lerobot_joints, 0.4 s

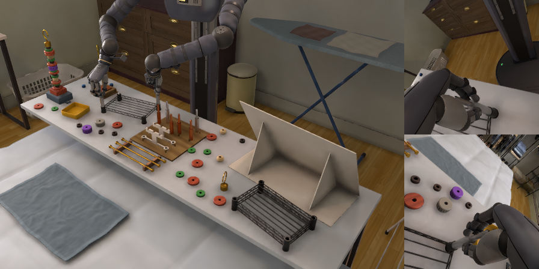R joints 13 44 -32 105 14 -68 55, 514 -301 100, 1 0 -100, 96 -28 1, 10, tips 15 35 124, 24 59 126, 6 62 126, -10 43 57, -22 41 52. L joints 63 5 -93 65 106 -77 -99, 412 -60 100, 0 -1 -100, 89 46 -1, 8, tips 17 -36 124, 23 -58 124, 6 -60 125, -10 -43 56, -22 -42 51. Torso joints 816. Base. Camera 1906 650 982, -78 -26 -57, -31 95 0
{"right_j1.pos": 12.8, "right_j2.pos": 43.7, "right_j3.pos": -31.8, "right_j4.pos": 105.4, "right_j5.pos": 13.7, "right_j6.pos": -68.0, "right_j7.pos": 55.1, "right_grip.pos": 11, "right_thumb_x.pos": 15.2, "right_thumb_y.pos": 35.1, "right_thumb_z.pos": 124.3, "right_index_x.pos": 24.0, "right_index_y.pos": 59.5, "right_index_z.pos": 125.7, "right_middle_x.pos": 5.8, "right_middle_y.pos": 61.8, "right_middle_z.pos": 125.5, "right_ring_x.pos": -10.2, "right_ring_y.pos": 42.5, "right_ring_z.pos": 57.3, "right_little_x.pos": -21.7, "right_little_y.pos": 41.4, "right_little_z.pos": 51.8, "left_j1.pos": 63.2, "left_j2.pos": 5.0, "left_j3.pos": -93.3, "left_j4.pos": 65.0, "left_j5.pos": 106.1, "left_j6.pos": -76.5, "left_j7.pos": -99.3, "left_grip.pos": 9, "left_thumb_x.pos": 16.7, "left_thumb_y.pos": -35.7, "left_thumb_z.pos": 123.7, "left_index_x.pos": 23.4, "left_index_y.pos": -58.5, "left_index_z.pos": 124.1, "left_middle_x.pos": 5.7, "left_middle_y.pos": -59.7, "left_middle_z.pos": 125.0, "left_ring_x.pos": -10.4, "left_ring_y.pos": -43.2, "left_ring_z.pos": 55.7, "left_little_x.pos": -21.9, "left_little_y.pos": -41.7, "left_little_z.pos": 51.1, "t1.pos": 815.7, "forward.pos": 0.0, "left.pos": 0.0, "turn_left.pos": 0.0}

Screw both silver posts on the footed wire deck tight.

{"right_j1.pos": 13.5, "right_j2.pos": 45.1, "right_j3.pos": -32.4, "right_j4.pos": 104.7, "right_j5.pos": 17.2, "right_j6.pos": -65.1, "right_j7.pos": 51.2, "right_grip.pos": 14, "right_thumb_x.pos": 15.1, "right_thumb_y.pos": 32.8, "right_thumb_z.pos": 124.3, "right_index_x.pos": 24.0, "right_index_y.pos": 62.2, "right_index_z.pos": 125.8, "right_middle_x.pos": 5.8, "right_middle_y.pos": 64.0, "right_middle_z.pos": 125.6, "right_ring_x.pos": -10.3, "right_ring_y.pos": 42.7, "right_ring_z.pos": 57.2, "right_little_x.pos": -21.7, "right_little_y.pos": 42.0, "right_little_z.pos": 51.8, "left_j1.pos": 63.1, "left_j2.pos": 5.7, "left_j3.pos": -93.3, "left_j4.pos": 66.0, "left_j5.pos": 106.1, "left_j6.pos": -74.2, "left_j7.pos": -95.5, "left_grip.pos": 13, "left_thumb_x.pos": 16.8, "left_thumb_y.pos": -32.6, "left_thumb_z.pos": 123.9, "left_index_x.pos": 22.7, "left_index_y.pos": -61.6, "left_index_z.pos": 124.1, "left_middle_x.pos": 5.7, "left_middle_y.pos": -62.3, "left_middle_z.pos": 125.1, "left_ring_x.pos": -10.6, "left_ring_y.pos": -42.8, "left_ring_z.pos": 55.8, "left_little_x.pos": -21.5, "left_little_y.pos": -41.7, "left_little_z.pos": 51.1, "t1.pos": 815.7, "forward.pos": -0.1, "left.pos": 0.0, "turn_left.pos": 0.0}
